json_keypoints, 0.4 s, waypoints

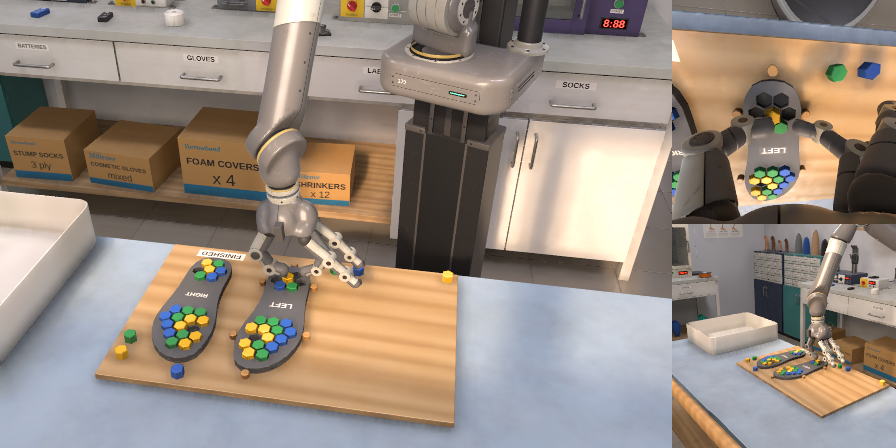R 543 -56 52, -4 9 -100, -37 92 9, 21, tips 0 -24 158, 30 120 161, 0 21 160, -30 122 159. Base. Camera 1385 535 862, -71 -42 -56, -52 86 1
{"arm": {"points": [547.7, -66.3, 171.1, 551.0, -74.9, 49.7, 535.6, -36.6, 53.7], "thumb": [0.0, -24.1, 158.1], "index": [30.3, 120.3, 160.5], "middle": [0.0, 20.6, 160.4], "ring": [-30.3, 122.0, 159.4]}, "base": [0.0, 0.0, 0.000]}

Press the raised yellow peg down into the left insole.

{"arm": {"points": [544.3, -59.3, 158.6, 547.6, -67.3, 37.2, 532.2, -29.2, 41.3], "thumb": [0.0, -23.9, 158.2], "index": [30.3, 124.0, 157.5], "middle": [0.0, 21.0, 160.3], "ring": [-30.3, 126.1, 156.2]}, "base": [0.1, 0.0, 0.000]}
